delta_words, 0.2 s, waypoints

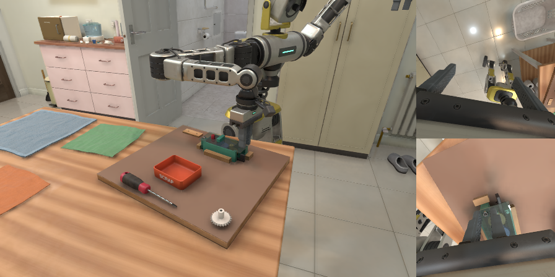R 114 398 718, 0 100 0, -65 0 -76, 18. L 703 25 1059, 0 100 0, -76 0 -65, 110. Base. Camera 1400, 0 47 88, 100 0 0

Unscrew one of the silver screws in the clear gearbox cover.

R right 0 cw 18 L right 0 B500500500
